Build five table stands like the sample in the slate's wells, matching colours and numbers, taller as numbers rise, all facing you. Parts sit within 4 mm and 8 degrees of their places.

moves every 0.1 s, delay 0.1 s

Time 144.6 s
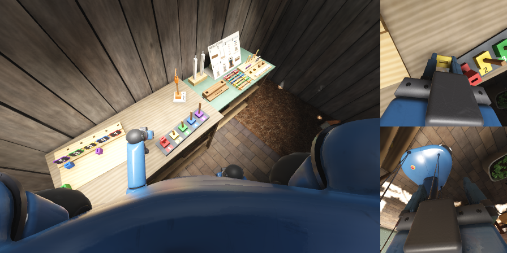C561 R547699273500600501599500513094e570626197 L438683341495588547600501509034e446649236

L531485510500483500500
L531485508500483499500
L532485507500482499500
L532485506500482499500
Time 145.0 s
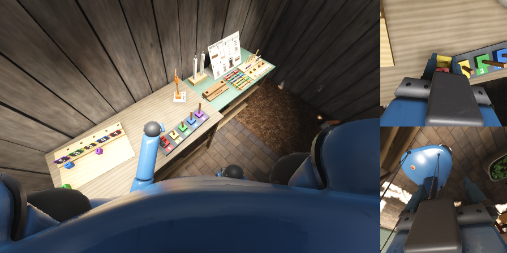C561 R547699273500600501599500513094e570626197 L451677345483588544594501535034e446650245

L532486504500482500500
L531488502500483500500
L528492501500485500500
L522496501500488499500
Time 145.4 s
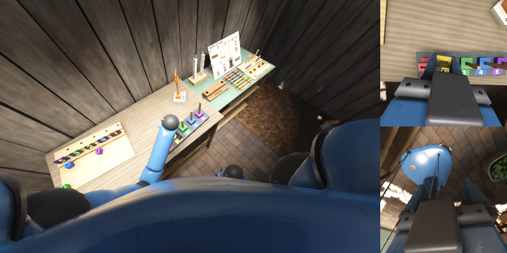C561 R547699273500600501599500513094e570626197 L466671347472588538581500559034e452648256

L514502500500492499500
L508506500500496500500
L503504500500498500500
hold
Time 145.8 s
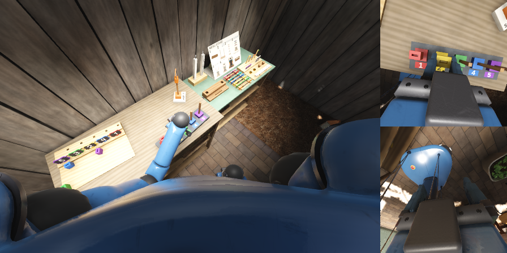C561 R547699273500600501599500513094e570626197 L473671347467588534572500569034e456647261

L500500500
hold
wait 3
L500501500
L500503499
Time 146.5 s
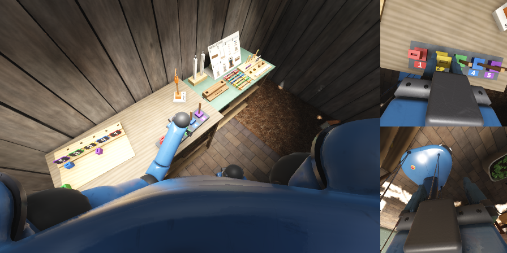C561 R547699273500600501599500513094e570626197 L473671347467588534572500570034e456647261

L501504499
L501505499
L500505500
L500506500
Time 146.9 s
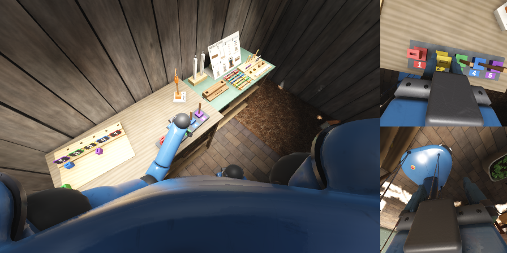C561 R547699273500600501599500513094e570626197 L473674347467588534572500570034e456647261

L500506500
L500505500
L500505500
L499505500
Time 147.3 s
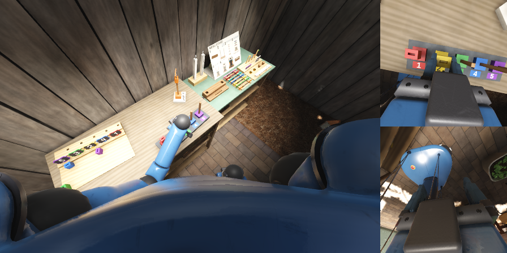C561 R547699273500600501599500513094e570626197 L473676347467588534572500570034e456647260

L499506500
L500506499
L500505499
L500505500
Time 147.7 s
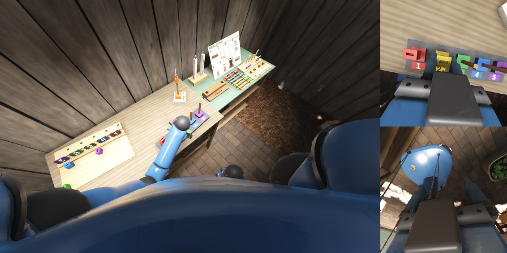C561 R547699273500600501599500513094e570626197 L473679347467588534572500570034e455647259

L500505500
L500504500
hold
hold
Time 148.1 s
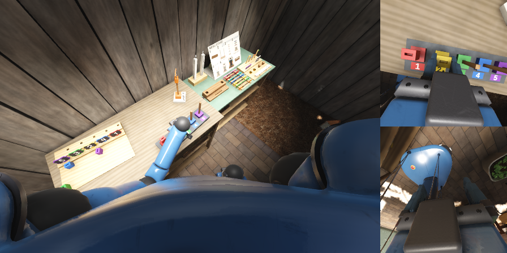C561 R547699273500600501599500513094e570626197 L473680347467588534572500570034e455647259

L500501500500500500510
hold
hold
hold
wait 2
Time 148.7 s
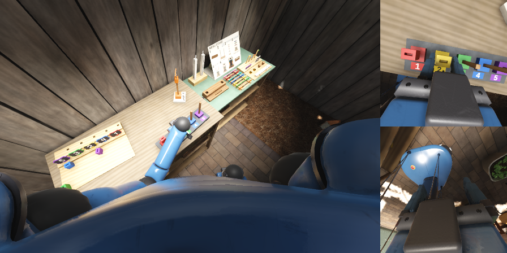C561 R547699273500600501599500513094e570626197 L473681347467588534572500570044e455647259

hold
hold
L500488500
L499478500
L494480497
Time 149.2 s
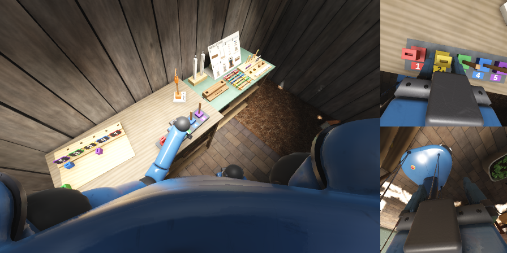C561 R547699273500600501599500513094e570626197 L473679347467588534572500570044e455647259

L486485493499500500500
L473488487
L462489483499500499500
L455491479
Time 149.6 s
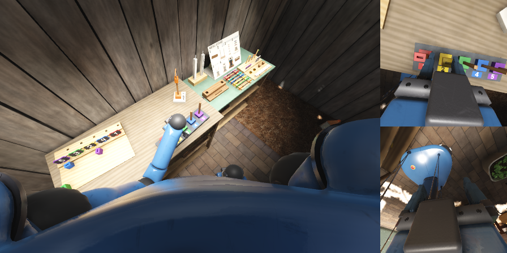C561 R547699273500600501599500513094e569626197 L466671344467588533572500570044e453648257

L452493477499500499500
L451495477498500499500
L451496478
L451498479499500499500
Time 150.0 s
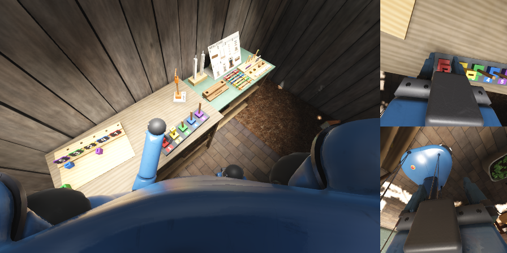C561 R547699273500600501599500513094e570626197 L446668334470590532572500569044e446650246

L451501479
L450503479499499500500
L450505480498499500500
L450507481
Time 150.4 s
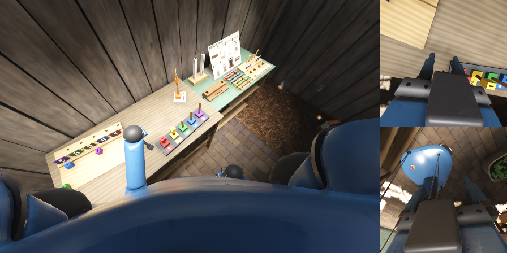C561 R547699273500600501599500513094e570626197 L424668325471591530572500570044e446649235

L451509481499500499500
L451510481
L450511482499500500500
L450513482
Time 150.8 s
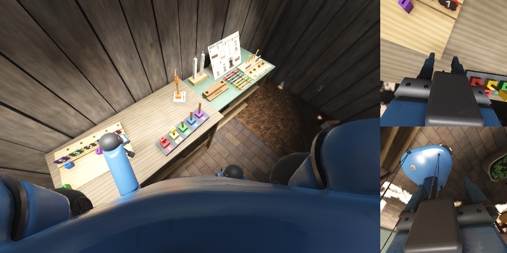C561 R547699273500600501599500513094e570626197 L402672317473592529572499569044e449649233

L450513481499500500500
L450513480
L451513479499500500500
L452512478499499499500
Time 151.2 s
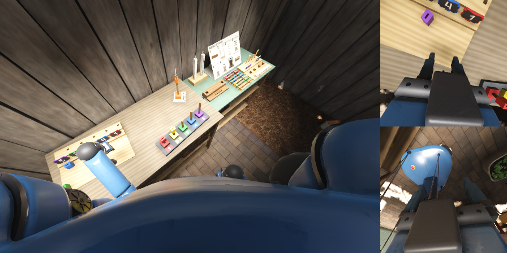C561 R547699273500600501599500513094e570626197 L380677308474592528572499569044e449649238

L452512476498499499500
L453511474
L454510472499500500500
L456510470
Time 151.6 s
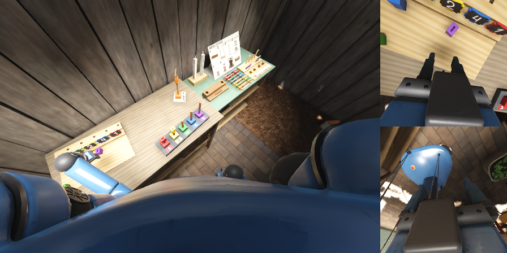C561 R547699273500600501599500513094e570626197 L359682298475593527572500570044e441649244

L457509468499500500500
L459508466
L460507465499500500500
L461507463
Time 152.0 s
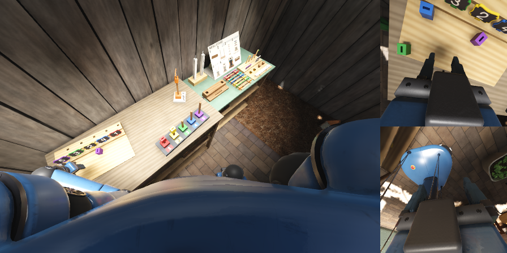C561 R547699273500600501599500513094e570626197 L340686284475593526572500569044e430648246

L463508464499499500500
L468510469499499499500
L474511475
L483510484
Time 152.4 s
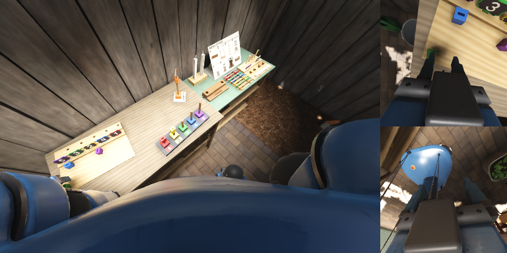C561 R547699273500600501599500513094e570626197 L324690269476594525572499570044e417645245

L492509491
L497505497
L499501499
L500500500
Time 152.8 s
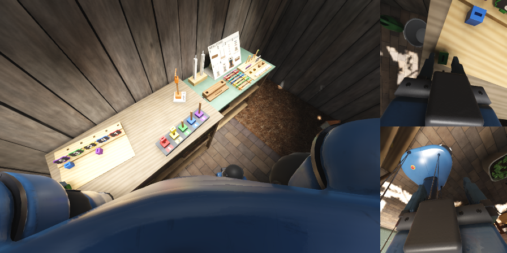C561 R547699273500600501599500513094e570626197 L319694264477594525572499570044e413643244

hold
hold
hold
L500507501
L501515501499501500500
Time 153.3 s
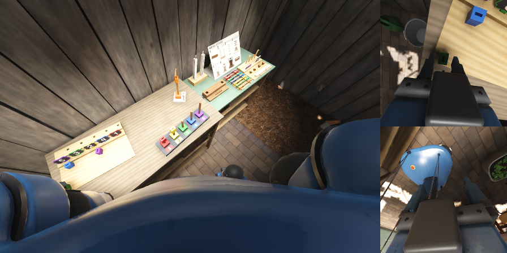C561 R547699273500600501599500513094e570626197 L319695264476594525572500570044e413643244

L501516501
L500514500
L500510500
L500506500
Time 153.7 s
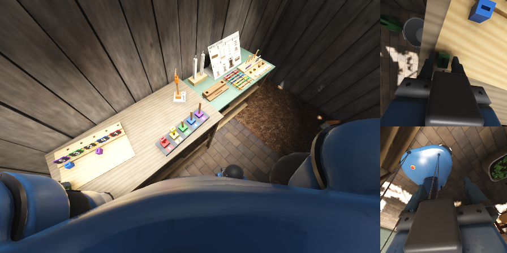C561 R547699273500600501599500513094e570626197 L319702264477594524572500569044e413643244

L500503500
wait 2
L500499500500500500471
hold
L500500500
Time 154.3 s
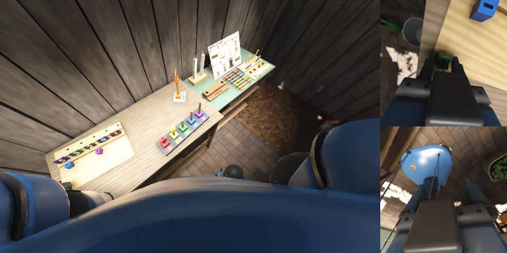C561 R547699273500600501599500513094e570626197 L319703264477594524572500569044e412643244

hold
hold
hold
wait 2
L502493502
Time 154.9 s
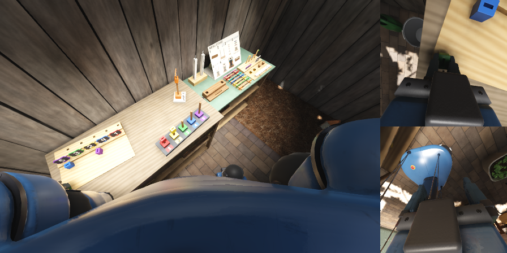C561 R547699273500600501599500513094e570626197 L319703264477594524572500569026e412643244

L505486504500501500500
L514485512500504500500
L524488522500507500500
L532491529500510500500
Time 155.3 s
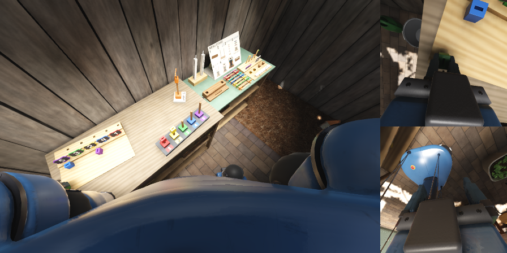C561 R547699273500600501599500513094e570626197 L322698267477594525574500567026e415644245

L538492534500512499500
L541492536500513499500
L542493536500513500500
L542493535500513500500
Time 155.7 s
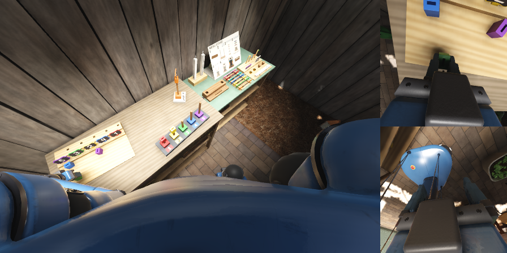C561 R547699273500600501599500513094e570626197 L338694281482594528584501554026e426647246

L542493534500512499500
L543492532500512499500
L544491531500513499500
L545490530501513499500
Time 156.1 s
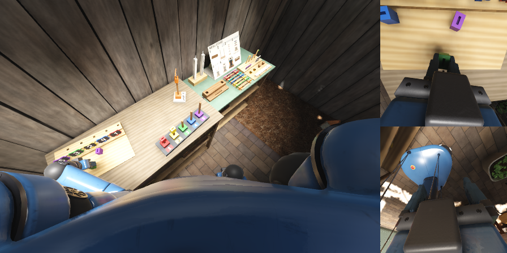C561 R547699273500600501599500513094e570626197 L357691296487595530593501537026e436649246

L546490529501512499500
L546489528500512500500
L546488527500512500500
L547488526500512499500
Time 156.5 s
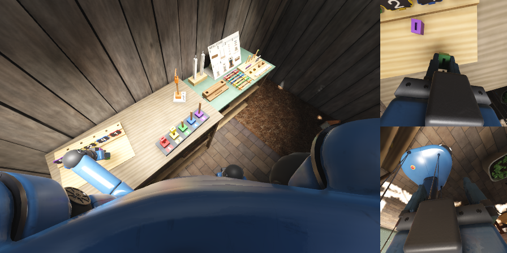C561 R547699273500600501599500513094e570626197 L377687308493595531598501519026e444650243

L547488524500512499500
L547487524501512499500
L548487523501512499500
L548487523500512500500
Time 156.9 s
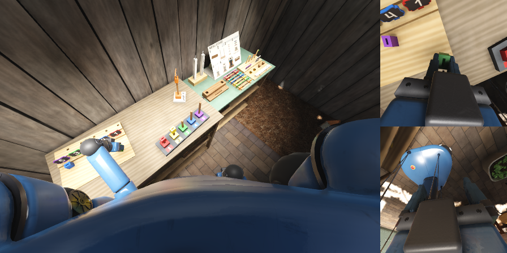C561 R547699273500600501599500513094e570626197 L398681319499595532600501501026e446650240

L548488523500512500500
L548488523500513499500
L548488523500513499500
L548487524501512499500
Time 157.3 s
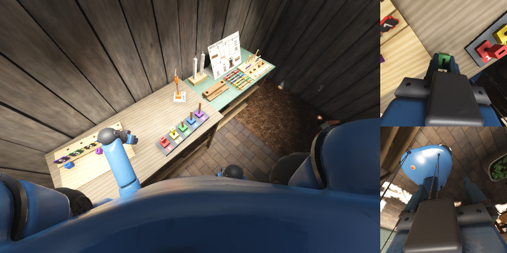C561 R547699273500600501599500513094e570626197 L420676328505595531598501482026e446650241

L549488524501512499500
L549489524500512499500
L548490524500512499500
L549490525500513499500
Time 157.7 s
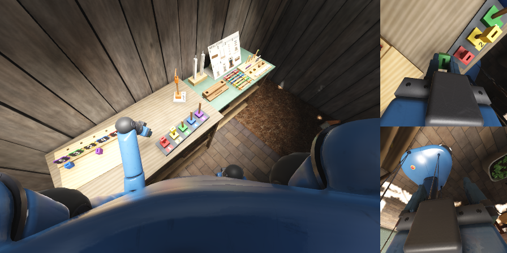C561 R547699273500600501599500513094e570626197 L441671338511595530593501464026e444649249

L549490525501513499500
L548491525501512499500
L548492526500512499500
L548493525500513499500
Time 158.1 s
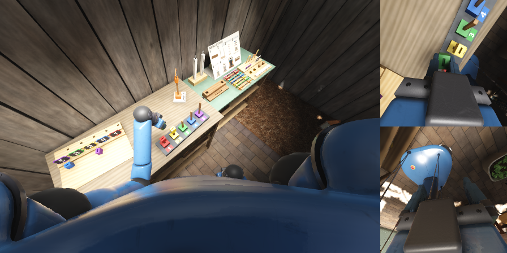C561 R547699273500600501599500513094e570626197 L463667348517595528585500447026e447648261

L547495524501513499500
L542498521501511499500
L533501517500509500500
L522504512500506500500
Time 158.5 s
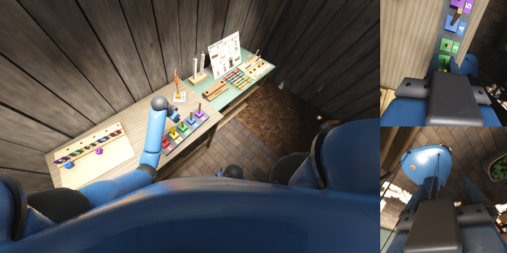C561 R547699273500600501599500513094e570626197 L483665358522594524574500432026e453644273

L512505506501503499500
L505504502
hold
hold
